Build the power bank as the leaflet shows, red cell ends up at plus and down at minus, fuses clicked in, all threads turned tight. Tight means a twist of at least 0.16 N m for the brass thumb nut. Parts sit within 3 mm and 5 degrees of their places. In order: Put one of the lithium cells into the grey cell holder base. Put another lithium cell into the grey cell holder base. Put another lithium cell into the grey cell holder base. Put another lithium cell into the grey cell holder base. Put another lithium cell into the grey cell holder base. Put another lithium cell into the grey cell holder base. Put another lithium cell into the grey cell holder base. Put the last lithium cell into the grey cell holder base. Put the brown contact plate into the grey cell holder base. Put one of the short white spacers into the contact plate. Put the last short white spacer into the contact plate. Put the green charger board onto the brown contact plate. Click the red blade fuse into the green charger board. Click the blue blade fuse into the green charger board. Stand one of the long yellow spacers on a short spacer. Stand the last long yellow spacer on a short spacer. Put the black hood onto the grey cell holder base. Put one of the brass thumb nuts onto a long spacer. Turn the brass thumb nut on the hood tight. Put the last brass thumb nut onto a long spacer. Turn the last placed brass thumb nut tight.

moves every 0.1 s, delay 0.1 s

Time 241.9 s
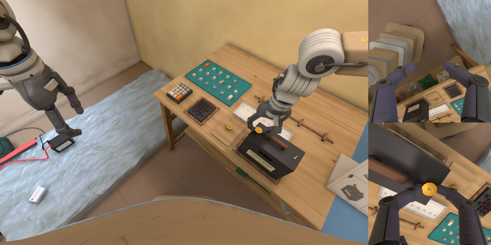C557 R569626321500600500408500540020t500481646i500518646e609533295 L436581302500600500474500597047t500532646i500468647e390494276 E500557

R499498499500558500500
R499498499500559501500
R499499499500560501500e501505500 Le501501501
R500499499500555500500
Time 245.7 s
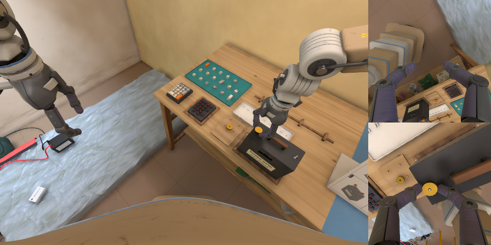C557 R569625320500600500525500403023t500480647i500520647e606524295 L436580302500600500474500597047t500532646i500468647e390494276 E500557

R500499499500549500500t500511496i500485495
R500499499500557501500t500513495i500483493
R500499499500559501500
R500498498500560500500t500513495i500483494e502507500
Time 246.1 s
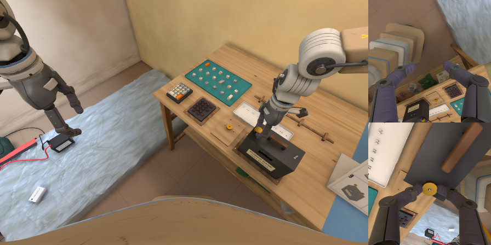C557 R569625320500600500464500407021t500481646i500518646e608527295 L436580302500600500474500597047t500532646i500468647e390494276 E500557

R500498498500559500500
R499499499500560500500
R500498499500560500500e501506500
R500498499500558500500
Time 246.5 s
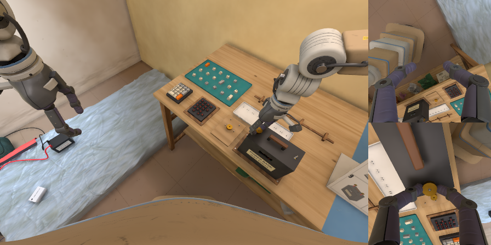C557 R569625320500600500406500467020t500481646i500518646e609531295 L436580302500600500474500597047t500532646i500468647e390494276 E500557

R500498499500558500500
R500498499500559500500e499500501
R500499499500560500500e498496502
R499498499500559500500
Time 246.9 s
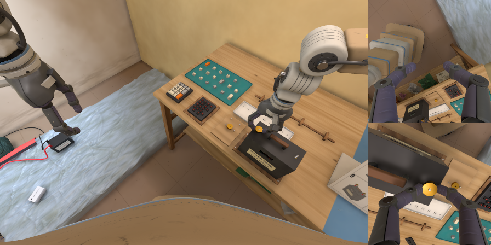C557 R569624320500600500413500550020t500482646i500518646e609531294 L436579302500600500474500597047t500532646i500468647e390493275 E500557

R499498499501560500500
R500499499501560500500
R500498499500556500500e500505500
R500498499500535500500
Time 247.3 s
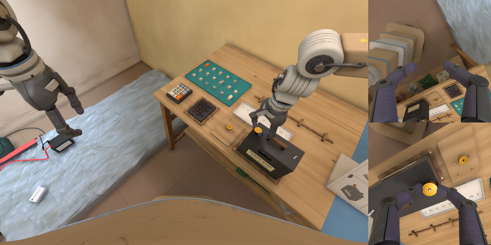C557 R569625320500600500481500598020t500481646i500518646e610535294 L436581302500600500474500597047t500532646i500468647e390494276 E500557

hold
hold
hold
Rt500506498i500491497
R500497499500497500500t500499500i500499500
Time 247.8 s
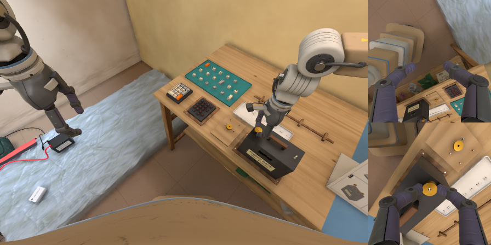C557 R569625320500600500512500599020t500481646i500518646e610535294 L436580302500600500474500597047t500532646i500468647e390494276 E500557

R500496499500478500500t500498500i500502500e498490502
R500496500500458500500t500497500i500504500e497485502
R500495500500447500500e495486502
R500495498500445500500e496490501
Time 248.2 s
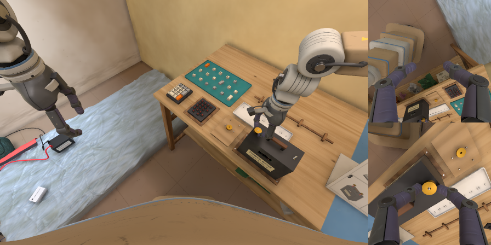C557 R569625321500600500482500598025t500478646i500520646e609532295 L436581302500600500474500597047t500532646i500468647e390494276 E500557

R499495498500446500500
R500498498500445500500t500499500
R500498499500446500500i500501500
R500499499500446500500
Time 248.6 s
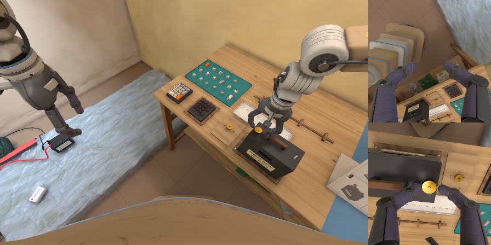C557 R569623321500600500417500556029t500477646i500523647e609528295 L436580302500600500474500597047t500532646i500468647e390494276 E500557

R500499499500445500500
R500499499500446500500
R500498498500445499500
R500498498500446499500
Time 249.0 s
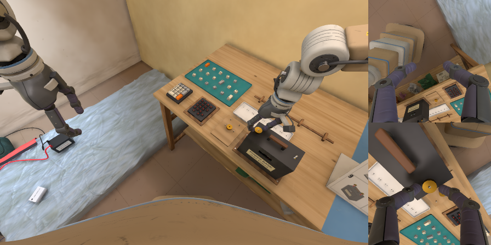C557 R569623321500600500402500479030t500476646i500523647e608526295 L436580302500600500474500597047t500532646i500468647e390494276 E500557

R500499498500444500500e496492501
R500499499500445500500
R500501499500444500500
R500502499500445500500
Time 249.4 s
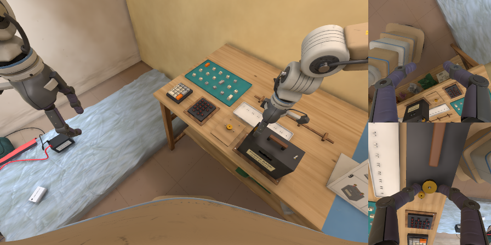C557 R569623320500600500446500416030t500476646i500523647e606523295 L436580302500600500474500597047t500532646i500468647e390494276 E500557

R501503499500446500500e500505501
R500503499500449500500
R500502498500467500500
hold
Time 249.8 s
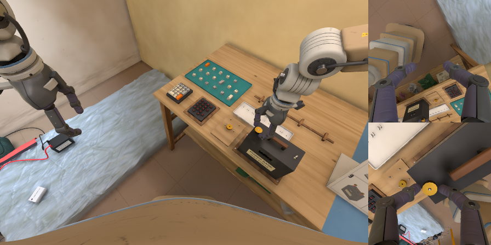C557 R569625320500600499521500402030t500476646i500523647e606523296 L436580302500600500474500597047t500532646i500468647e390494276 E500557

hold
hold
R500498499501502500500t500505500i500495500
R500498499501505500500
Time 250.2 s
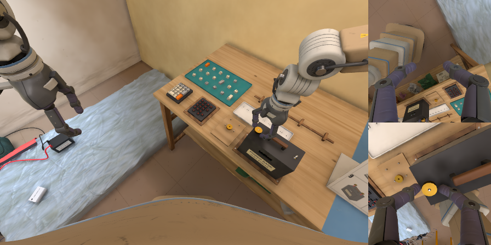C557 R569625320500600500532500405030t500476646i500523647e606523296 L436580302500600500474500597047t500532646i500468647e390494276 E500557

R500499499500510500500t500505500i500495500
R500499498500517500500t500501500i500499500
R500499498500533500500t500505498i500493497
R501499498500549500500t500510496i500486495
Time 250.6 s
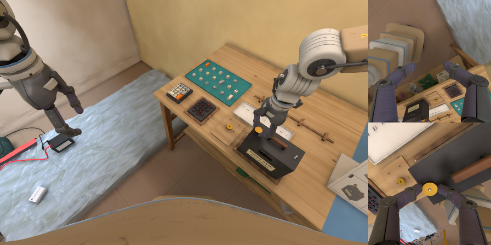C557 R569625320500600500518500402023t500480647i500520647e606524295 L436580302500600500474500597047t500532646i500468647e390494276 E500557

R501499499500558500500t500513495i500482493
R500499499500558500500i500484494
R500498498500560500500i500484494e502507500
R500498498500560500500
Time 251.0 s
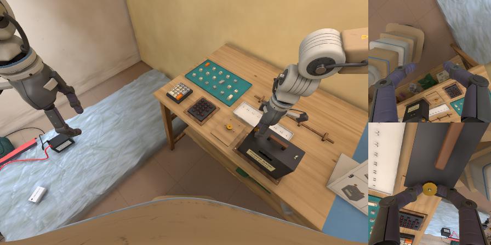C557 R569625320500600500445500417020t500482646i500518646e608528295 L436580302500600500474500597047t500532646i500468647e390494276 E500557

R500499498500559500500
R500499498500559500500e502507500
R500498498500558501500
R500498498500558500500
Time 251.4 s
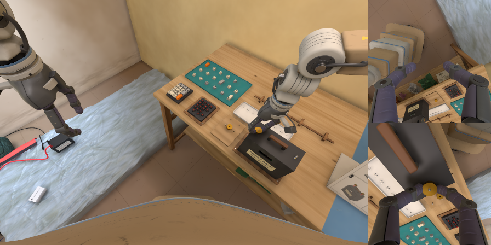C557 R569625320500600500401500488020t500482646i500518646e609530295 L436580302500600500474500597047t500532646i500468647e390494275 E500557

R500499499500559500500e500505501
R499498499500559500500e498497502
R499498498500559500500
R499498499500560500500e499503501
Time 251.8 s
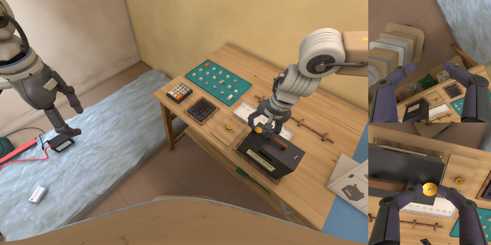C557 R569625320500600500425500566019t500482646i500518646e609532295 L436580302500600500474500597047t500532646i500468647e390494276 E500557

R500499499501559500500
R500498499501555500500
R499498499500535500500
hold
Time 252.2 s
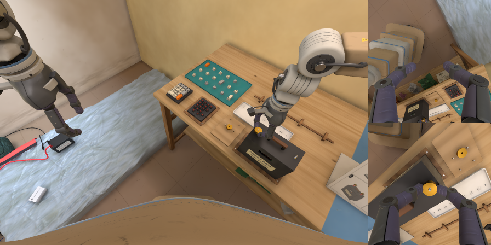C557 R569625320500600500499500600019t500482646i500518646e610534294 L436580302500600500474500597047t500532646i500468647e390494276 E500557

hold
hold
R500498499501500500500t500506498i500491497
R500497499501497500500t500499500i500499500
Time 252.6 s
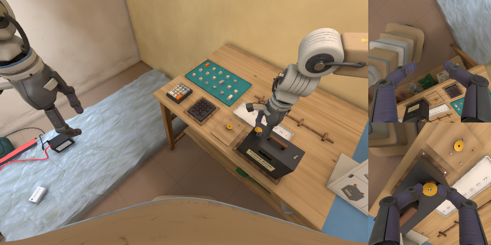C557 R569625320500600500512500599020t500482646i500518646e610535294 L436580302500600500474500597047t500532646i500468647e390494276 E500557

R499496499500478500500t500498500i500502500e498493502
R499495500500457500500t500496500i500504500e496485502
R500494500500446500500e495482502
R501494499500446500500e496486501
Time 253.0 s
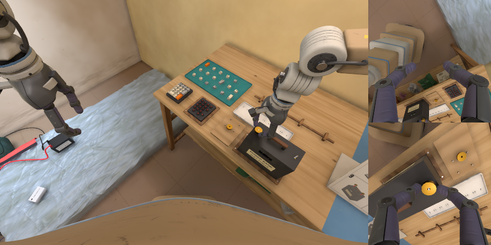C557 R569623321500600500472500596027t500477646i500521646e609531295 L436580302500600500474500597047t500532646i500468647e390493276 E500557

R500495499500445500500e497488501
R500499498500445500500i500501500e498497501
R500499499500446500500t500499500
R500499498500445499500
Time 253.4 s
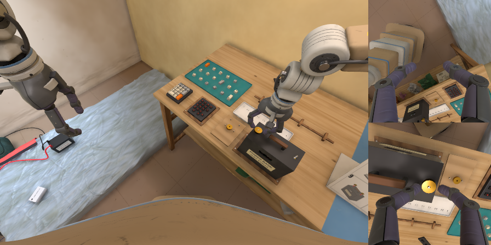C557 R569623321499600500412499548029t500477646i500523646e609527295 L436580302500600500474500597047t500532646i500468647e390494276 E500557

R500498498500444499500
R500498499500446500500
R500499499500445500500e496491501
R500499498500445500500
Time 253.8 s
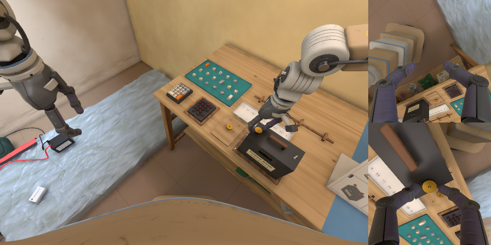C557 R569623321500600500405500470030t500476646i500523646e608526295 L436580302500600500474500597047t500532646i500468647e390494276 E500557

R500498498500445499500
R500499499500445500500
R500501499500445500500
R500502499500446500500e500503501
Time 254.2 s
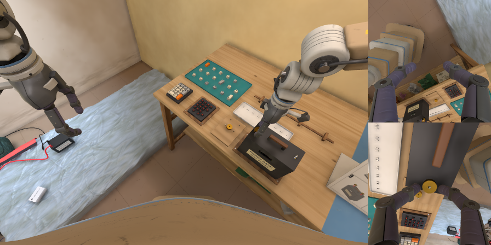C557 R569623321500600500455500411030t500476646i500523646e606522295 L436580302500600500474500597047t500532646i500468647e390494276 E500557

R501503498500445500500
R501503498500448500500
R500501499501468500500
R500500499501488500500
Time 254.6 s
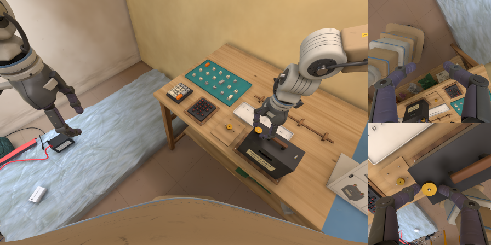C557 R569625320500600500528500404030t500476646i500523646e606523295 L436580302500600500474500597047t500532646i500468647e390494276 E500557

R500499499
hold
Rt500505500i500495500
R500499499500502500500
R500499499500505500500t500505500
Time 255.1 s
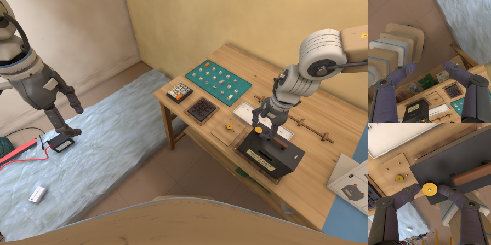C557 R569625320500600500532500405028t500477646i500522646e606523296 L436580302500600500474500597047t500532646i500468647e390494276 E500557

R500499498500510500500t500501500i500499500
R500499498500517500500t500505498i500492497
R500499499500533500500t500510496i500485495
R501499499500549500500t500513495i500483493
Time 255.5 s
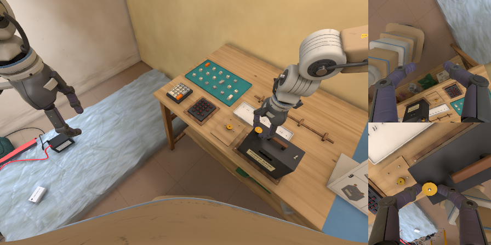C557 R569625320500600500518500402023t500480646i500520646e606524295 L436580302500600500474500597047t500532646i500468647e390494276 E500557

R500498499500557500500i500484494
R500498499500559500500t500512496i500484494
R500498499500559500500e502507500
R500498498500560500500
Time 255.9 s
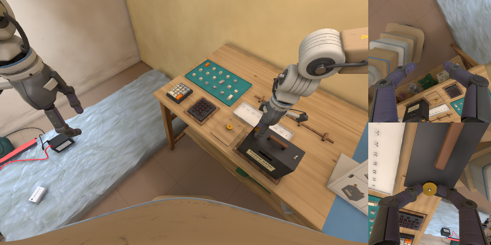C557 R569625320500600500445500416020t500481646i500518646e608527295 L436580302500600500474500597047t500532646i500468647e390494276 E500557

R500498498500558500500
R500498498500559500500e502506500
R500498498500558500500
R500498498500559500500
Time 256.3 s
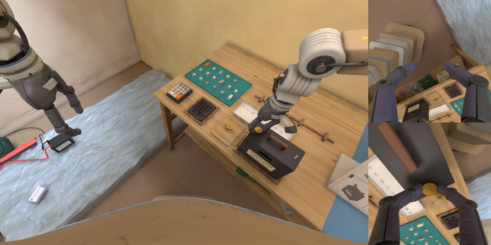C557 R569625320500600500401500488020t500482646i500518646e609530295 L436580302500600500474500597047t500532646i500468647e390494275 E500557

R500498498501559500500
R500498499501559500500e499500500 Le502501502
R499498499500559501500e498495501
R499498499500560501500
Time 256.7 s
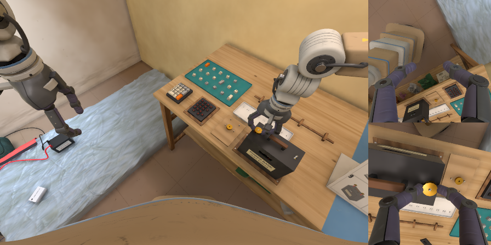C557 R569625320500600500425500566020t500482646i500518646e609533294 L436580302500600500474500597047t500532646i500468647e390494275 E500557

R500498499500560500500
R500498499500556500500
R500498499500535500500
hold
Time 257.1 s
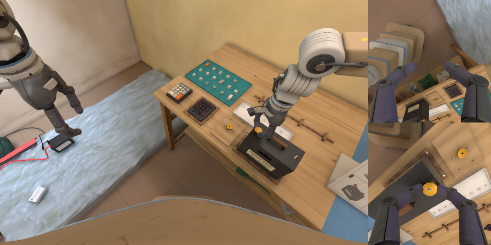C557 R569625320500600500500500600020t500482646i500518646e610534294 L436580302500600500474500597047t500532646i500468647e390494276 E500557

hold
R499498499501500500500
hold
hold
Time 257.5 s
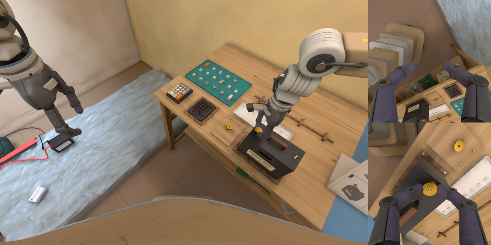C557 R569625320500600500511500599020t500482646i500518646e610535294 L436580302500600500474500597047t500532646i500468647e390494276 E500557

Rt500508497i500487496
R500497499500496500500t500503499i500496499
R500496499500478500500t500499500i500501500e497492501
R499495500500458500500t500497500i500503500e493483503
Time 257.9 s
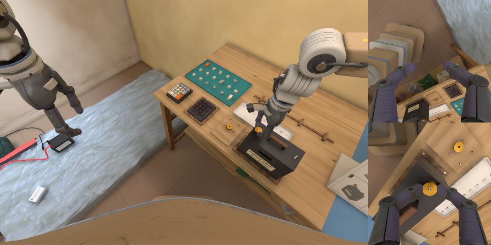C557 R569625320500600500506500600022t500481646i500519647e610535294 L436580302500600500474500597047t500532646i500468647e390494276 E500557

R499493500500448500500t500497500i500503500e492482503
R500493499500446500500e496486501
R501496498500445500500
R500498499500445500500t500499500
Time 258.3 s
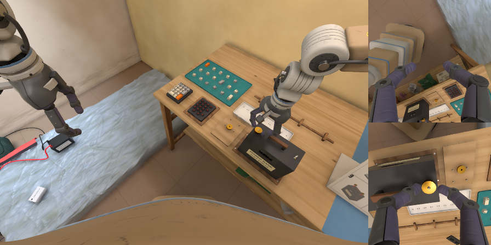C557 R569623321500600500437500577028t500477646i500522647e609528295 L436580302500600500474500597047t500532646i500468647e390493276 E500557

R500499499500445499500i500501500
R500499499500445499500
R500498498500445500500
R500499498500446500500
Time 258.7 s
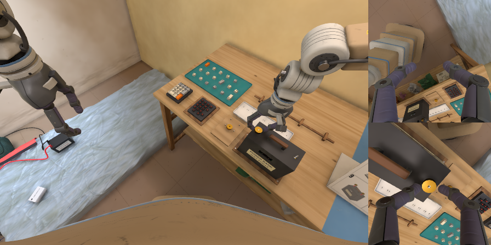C557 R569623321500600500400500509030t500476646i500523647e608526295 L436580302500600500474500597047t500532646i500468647e390494275 E500557

R500499498500444500500
R500499498500445500500e494492502
R500498499500446500500
R500499499500445500500
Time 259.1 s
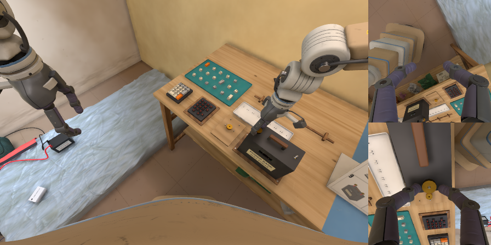C557 R569623320500600500424500435030t500476646i500523647e607524295 L436580302500600500474500597047t500532646i500468647e390494276 E500557

R500501499500445500500
R501502498501446500500e500506501
R501503499501445500500
R501503499500449500500
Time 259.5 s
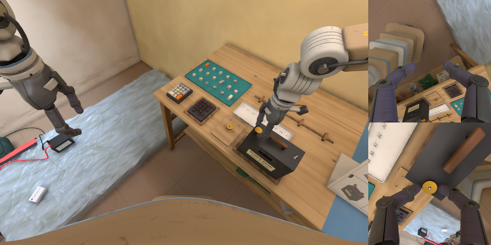C557 R569624320500600500493500400030t500476646i500523647e606523295 L436580302500600500474500597047t500532646i500468647e390494276 E500557

R500501499500467500500
hold
hold
hold
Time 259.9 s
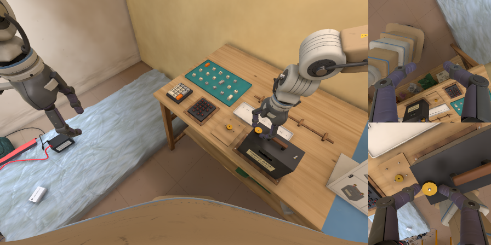C557 R569625320500600500532500405030t500476646i500523647e606523296 L436581302500600500474500597047t500532646i500468647e390494276 E500557

R500499499500502500500t500506500i500495500
R500499499500505500500
R500499499500510500500t500506500i500495500
R500499498500517500500t500505498i500494498
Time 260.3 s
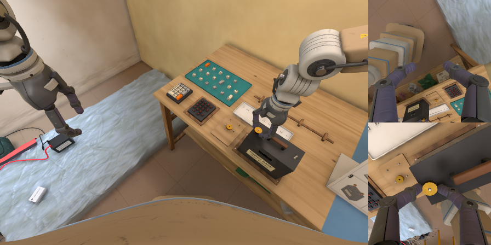C557 R569625320499600500527500404024t500480647i500521647e606523296 L436581302500600500474500597047t500532646i500468647e390494276 E500557

R500499498500533500500t500513494i500481492
R501499498500550500500t500522490i500469485
R501499498500559500500t500524489i500467483
R500499498500560500500t500524489e502507500
